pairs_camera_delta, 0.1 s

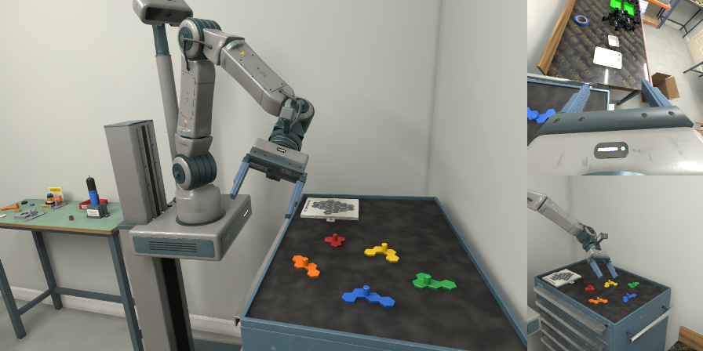R -3 47 571, -33 79 -52, -94 -33 10, 96. Base. Camera 410, -7 -96 -27

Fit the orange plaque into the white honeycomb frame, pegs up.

position x=+34 y=+27 z=+32 rotation rx=+5.4 ry=-2.9 rz=-6.2 grip=-12 | base forward=+0 left=+0 turn_left=+0.0
